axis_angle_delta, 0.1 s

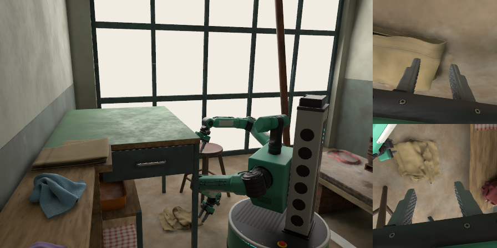R 621 -85 564, 17 39 -90, 52 74 42, 60. L 544 -37 55, 30 40 -86, -86 51 -7, 45. Base. Camera -348 1505 1225, 54 -81 -25, -83 -56 1

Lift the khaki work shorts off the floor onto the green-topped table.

right position: 0.0 0.0 0.0
left position: -0.3 0.5 -1.1
base: 0.0 0.0 0.0
